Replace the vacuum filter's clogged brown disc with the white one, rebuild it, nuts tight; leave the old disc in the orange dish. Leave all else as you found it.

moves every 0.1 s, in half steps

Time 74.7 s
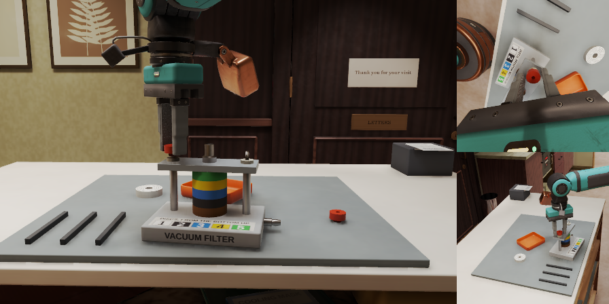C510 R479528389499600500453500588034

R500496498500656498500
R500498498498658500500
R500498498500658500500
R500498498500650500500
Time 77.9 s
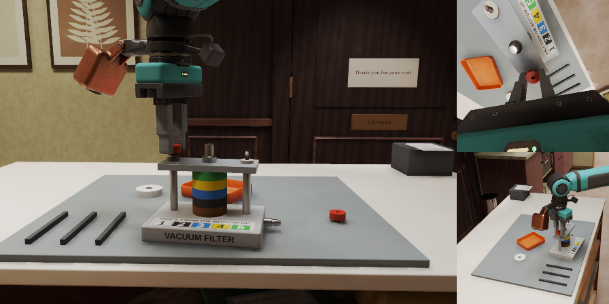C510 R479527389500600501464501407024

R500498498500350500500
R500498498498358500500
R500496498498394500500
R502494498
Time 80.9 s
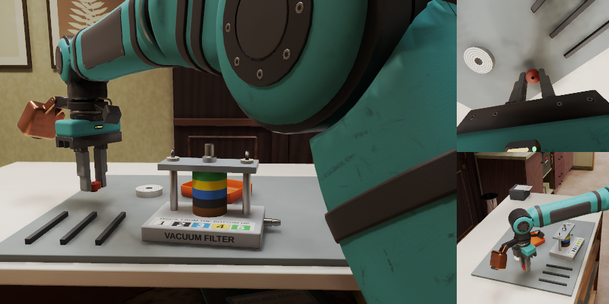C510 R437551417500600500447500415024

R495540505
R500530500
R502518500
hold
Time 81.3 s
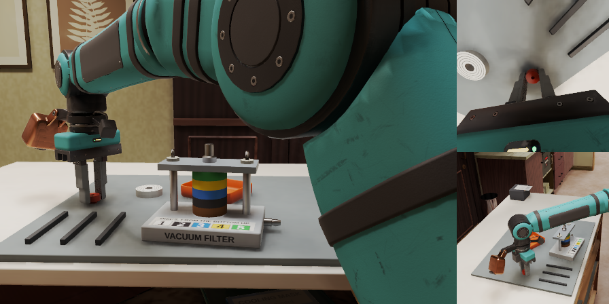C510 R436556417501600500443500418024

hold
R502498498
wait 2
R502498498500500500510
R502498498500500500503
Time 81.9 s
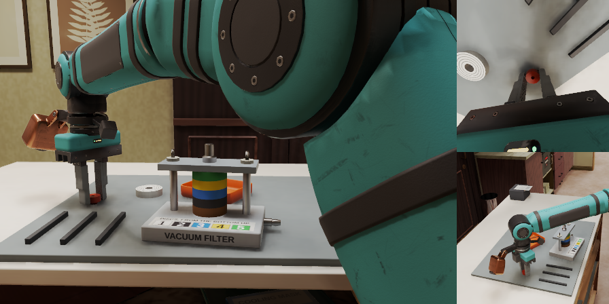C510 R436556417501600500443500418034

R502498498500500500504
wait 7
R502496500
hold
hold
hold
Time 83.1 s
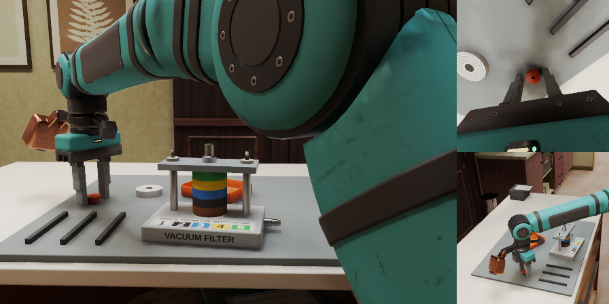C510 R436556418501600500443500418038

hold
R502482498
R505464497500502502500
R511442494500512502500
R523430488500524500500
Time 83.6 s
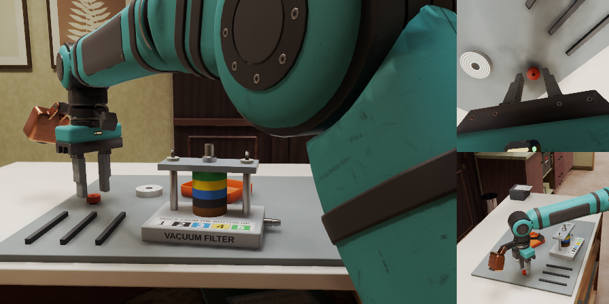C510 R437552417500600500441500419038

R541420478500536500500
R560416466500544500488
R576418457502550500500
R588422451502552500500
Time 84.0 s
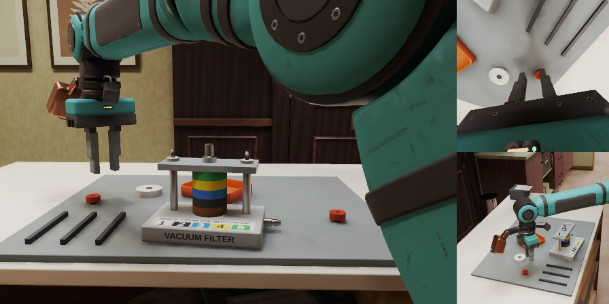C510 R446539413500600500424500435026

R595430448500552500500
R599436447500552500500
R599442445500552500500
R602444444500552500500
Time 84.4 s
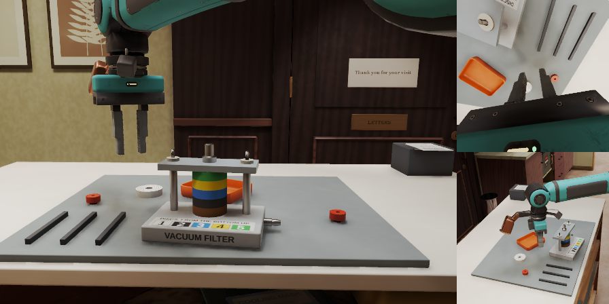C510 R460530405500600500409500458026

R604448444500552500500
R604452442500552500500
R604456442500552498500
R606460442500552498500
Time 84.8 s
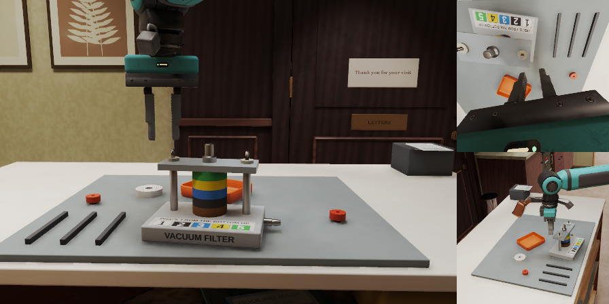C510 R476523396500600500401500485026

R604466442500550498500
R599472445500548500500
R581486456500540500500
R558496465500530500500
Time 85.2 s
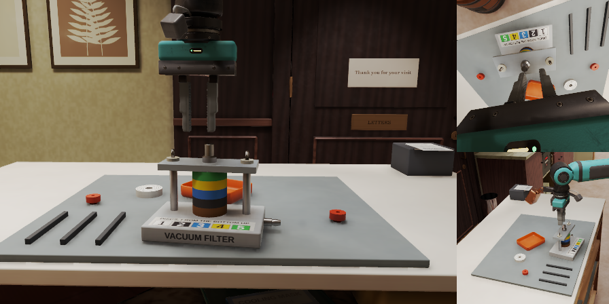C510 R491519388499600500401499510026

R535504481
R517502489
hold
R503498496500502500500
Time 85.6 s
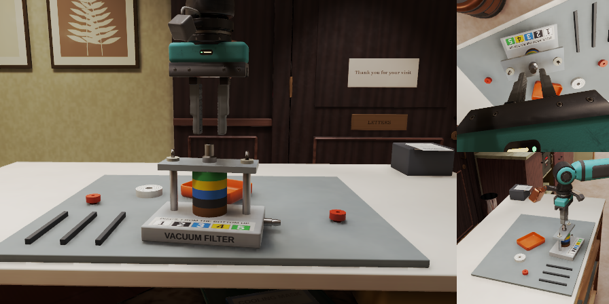C510 R494520387500600500401500515026

hold
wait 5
R498498498
hold
hold
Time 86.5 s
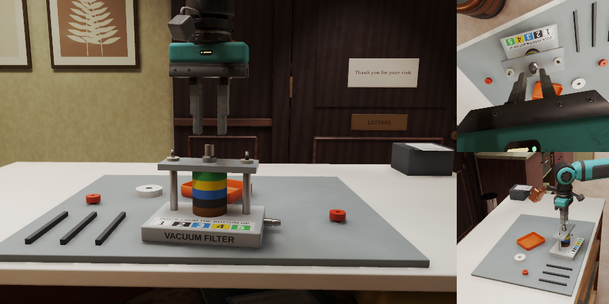C510 R493520387500600500401500516026

R500506498
R500516498
R500530498
R500538498
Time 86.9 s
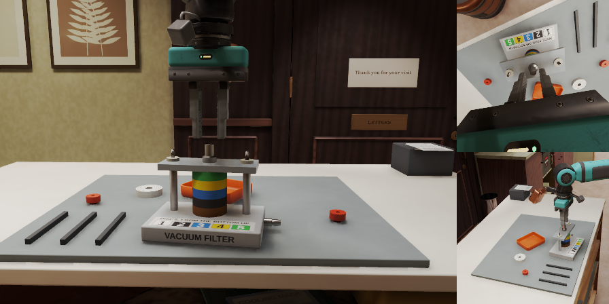C510 R493522387500600500401500516026

R500538498
R500532498
hold
R502510498
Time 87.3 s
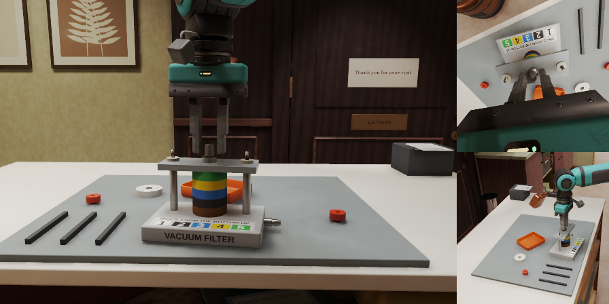C510 R493528387500600500401500516026

hold
R502498498500500500474
R500498498
hold
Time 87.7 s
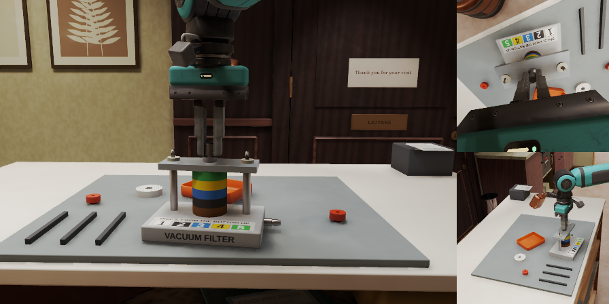C510 R493528387500600500401500516013

hold
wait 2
R500488498
R500478498
R500460498
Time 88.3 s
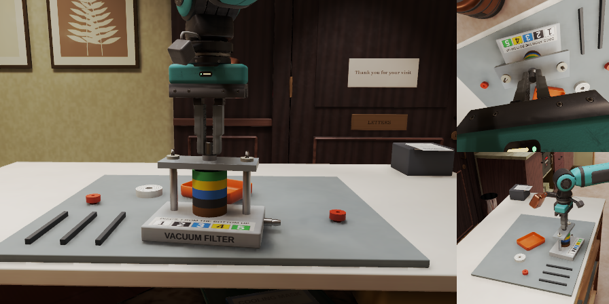C510 R493527387500600500401500516013

R500448498
R502446500
R507452504
R518464514
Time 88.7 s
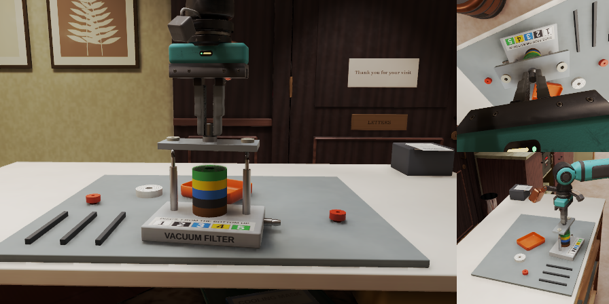C510 R494520387500600500401500516013

R529474527
R546488544
R558498557
R568508567
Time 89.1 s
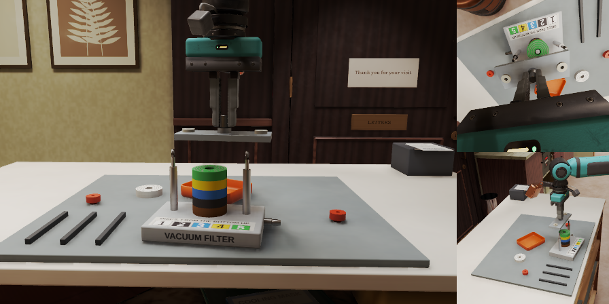C510 R500518394500600500401500516013

R573514572
R574520575
R575522573
R575528573500500498500
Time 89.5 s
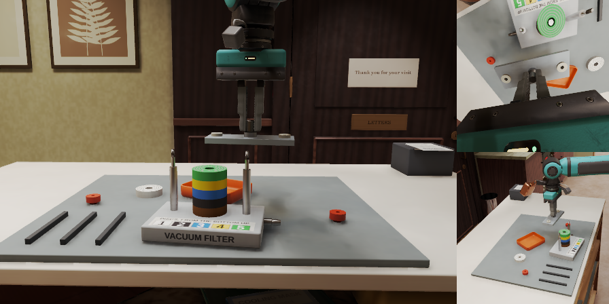C510 R511522405499600500401499516013

R575530573
R573532572
R573536572
R571540570
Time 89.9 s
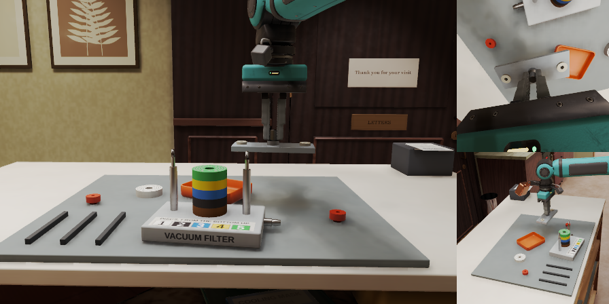C510 R523527417500600499401500516013

R572544568
R568546567
R566552565
R563558562
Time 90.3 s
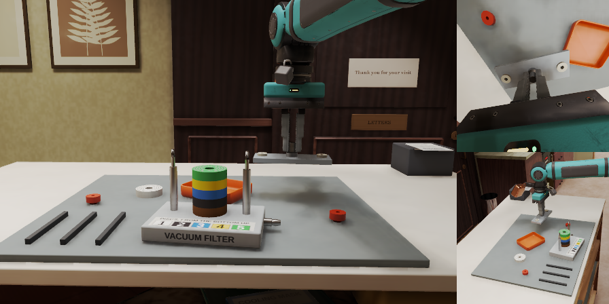C510 R532534426500600499401500516013

R560564557
R549566549
R539566537
R524558523
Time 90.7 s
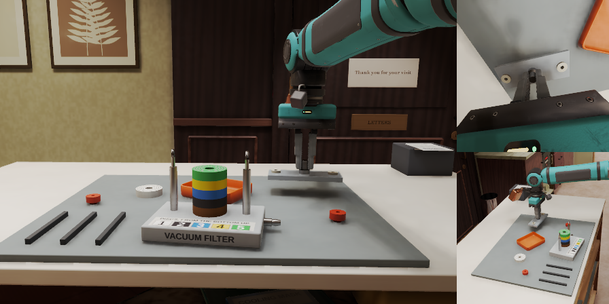C510 R541545435500600499401500516013

R514548511
R507538506
R502528500
hold
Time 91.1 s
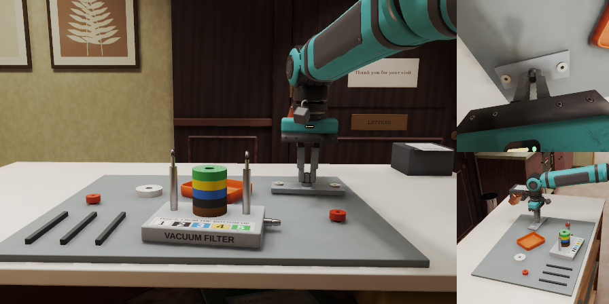C510 R542552437500600500401500516013

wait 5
R498498498
hold
hold
R499498496500500500510
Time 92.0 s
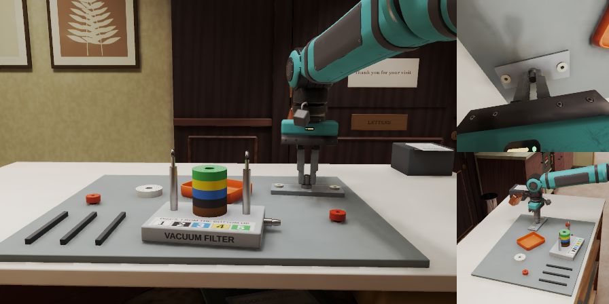C510 R542553437500600500401500516013

R499498496500500500503
R499498496500500500510
hold
hold
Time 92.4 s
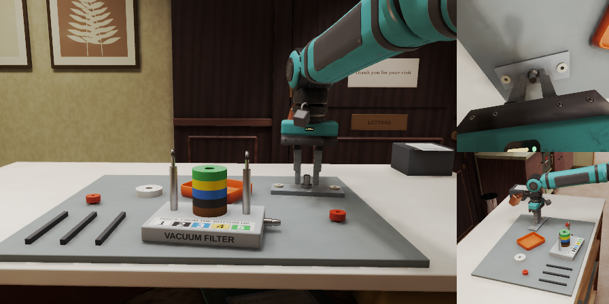C510 R542553436500600500401500516026

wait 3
R498480498
R498462498500498500500
R491446492500494500500
R483438482500488500500
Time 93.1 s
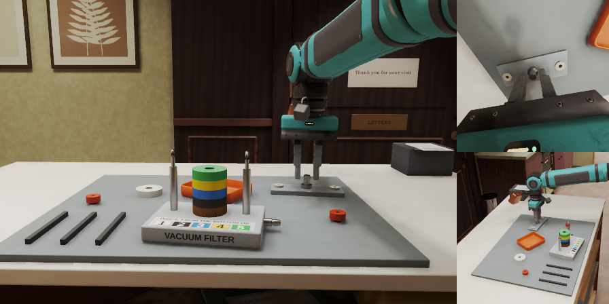C510 R542549436500600500401500515026

R461436459500478500500
R442436437500468500500
R421440416500462500500
R410444404500456500540
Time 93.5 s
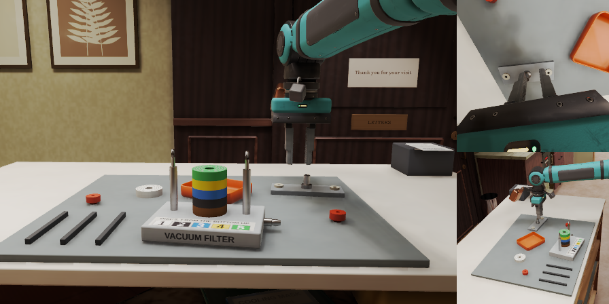C510 R535540429500600500400500501026

R403450398500456500540
R399456395500454500538
R397460395500454500500
R398464393500454500500
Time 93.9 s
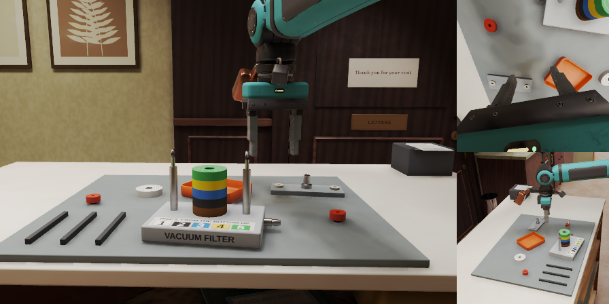C510 R520533414501600500403501477068

R398468393500454500500
R398472391500454502500
R401480396500456502500
R406486401500458502500
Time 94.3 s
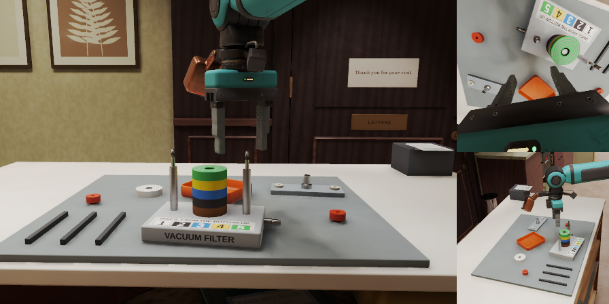C510 R506529400501600500410501457068

R425498421500466502500
R445506440500474500500
R469508465
hold
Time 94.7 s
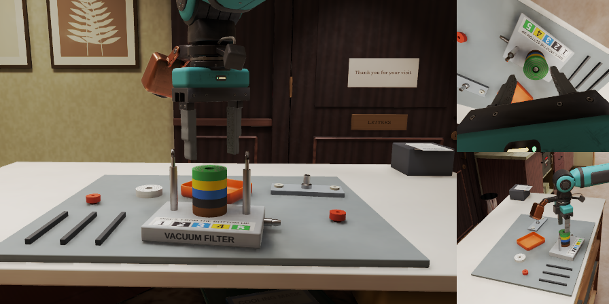C510 R494529387501600500420501440068

hold
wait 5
R502498500
hold
hold
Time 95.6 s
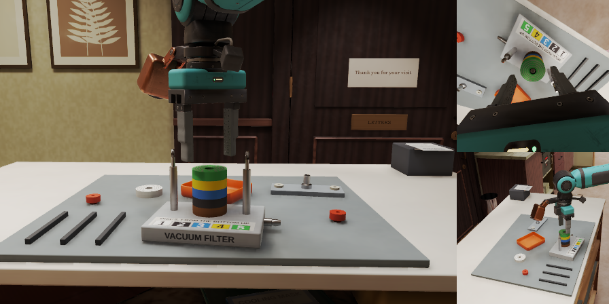C510 R493530387501600500420501440068

R500510498
R500524498
R500546498
R500562498
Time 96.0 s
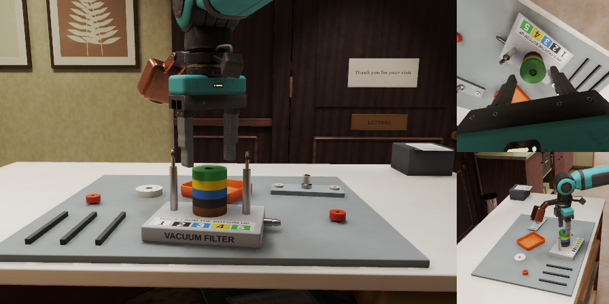C510 R493533387500600500420501440068

R502570498
R500568498
R500556498
R501544496
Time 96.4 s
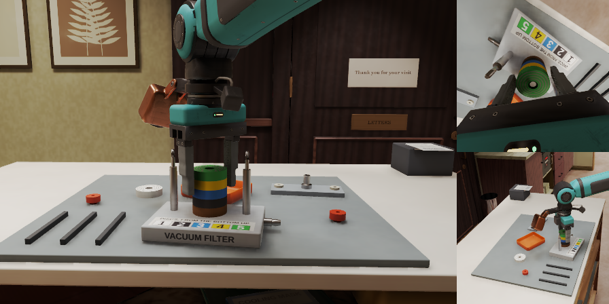C510 R493543387501600500420501440068

hold
R503512496
hold
R500498498500500500460
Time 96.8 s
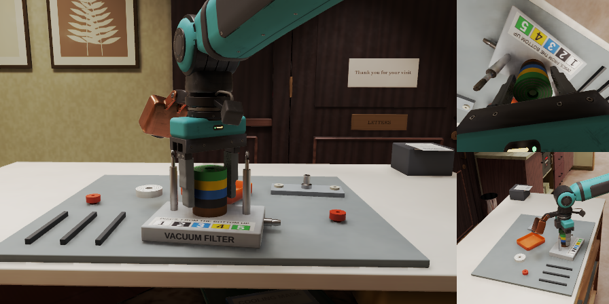C510 R493547387501600500420501440068

R500498500500500500460
R500498500500500500460
R500498498500500500490
R500498498500500500490
R500498498500500500490
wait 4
R500480498
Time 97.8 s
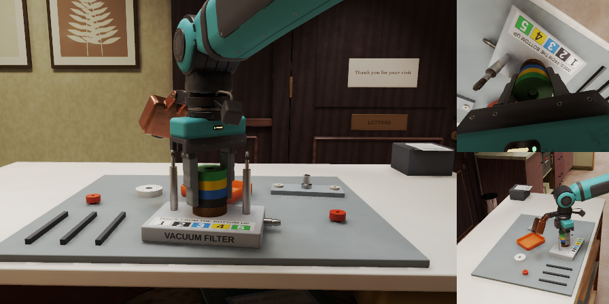C510 R493547387501600500420501440053

R500462498
R500438498
R500424498
R502416498
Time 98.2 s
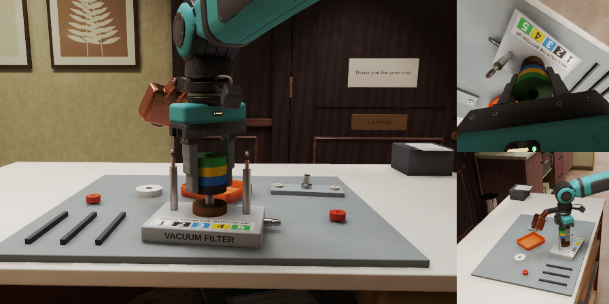C510 R493540387501600500420501440053

R504410499
R511404504
R522402513
R542418525
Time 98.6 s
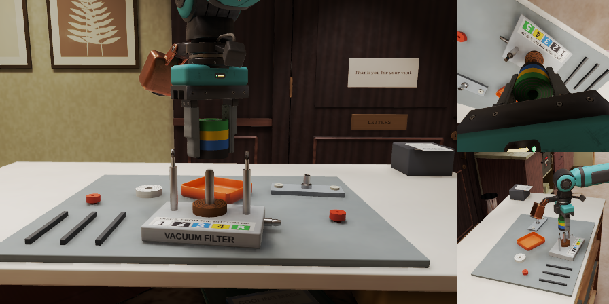C510 R494526387501600500420501440053

R560444537
R582484550
R598520561
R605554565500500500500
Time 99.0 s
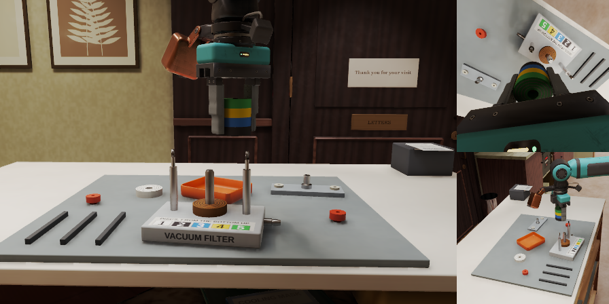C510 R505521394500600500420500440053

R605578565
R598596559
R589608553
R577616545
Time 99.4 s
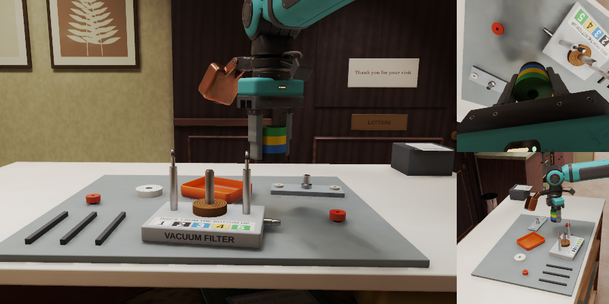C510 R520534404500600500420500440053

R562618537
R542604525
R524582513
R511556504
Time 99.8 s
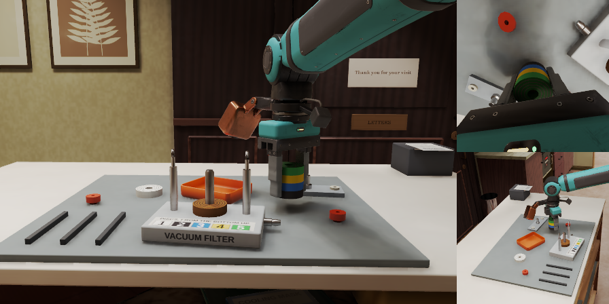C510 R528551409500600500420500440053

R504538501
R500522498
hold
hold
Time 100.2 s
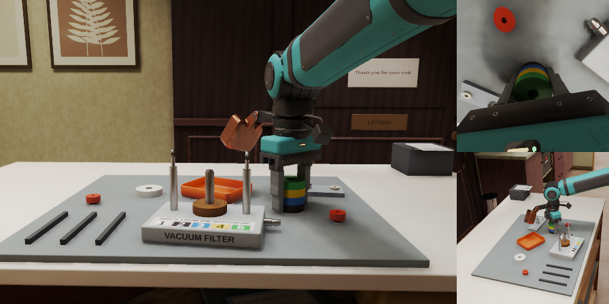C510 R529557410500600500420500440053

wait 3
R498498498
hold
hold
R498498498500500500510
R498498498500500500503
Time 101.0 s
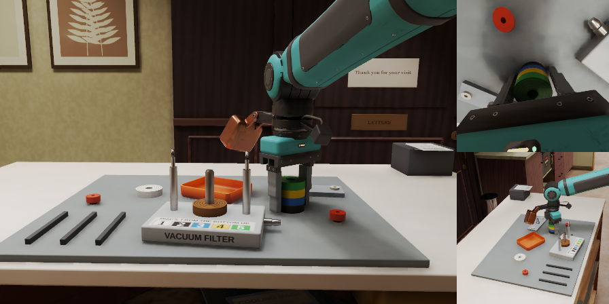C510 R529557410500600500420500440063

R498498498500500500504
hold
hold
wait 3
R500482498
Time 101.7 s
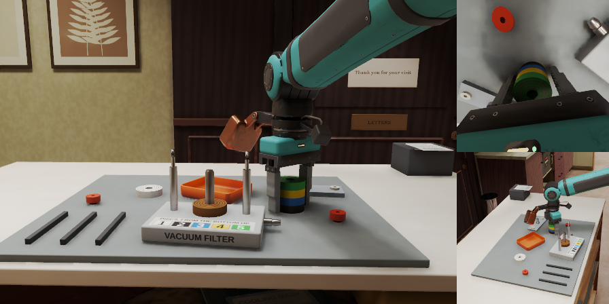C510 R529557410500600500420500440068

R500462498
R500434498
R499416496
R495412493
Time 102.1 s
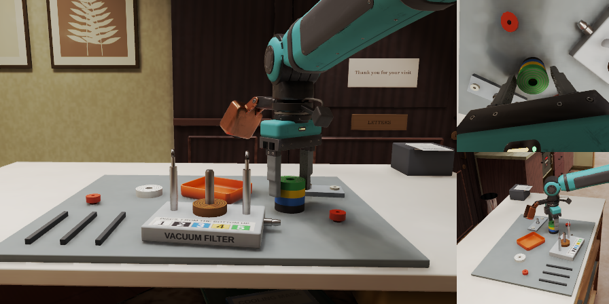C510 R529548410500600500420500440068

R486418489
R465426474
R441432459
R418436444
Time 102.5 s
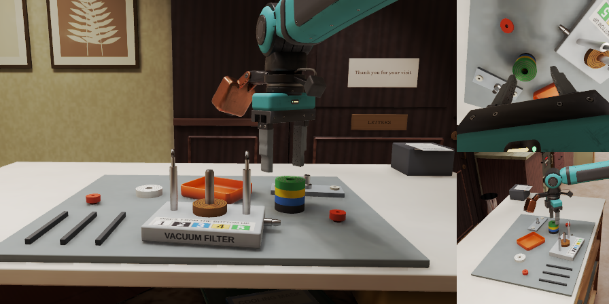C510 R525538407500600500420500440068

R401442434
R390452428
R387460425
R389468426500500502500
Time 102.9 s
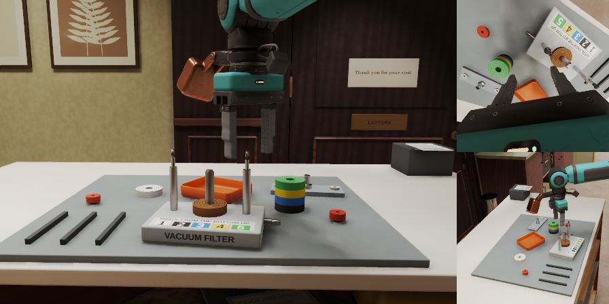C510 R507530396501600500420501440068

R398480432
R418494444
R441506459
R466508475
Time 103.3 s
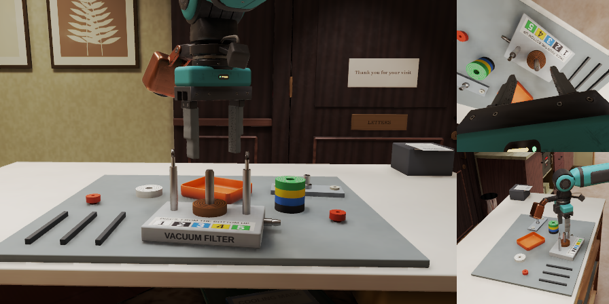C510 R494529387500600500420500440068

hold
hold
hold
hold
R500514498
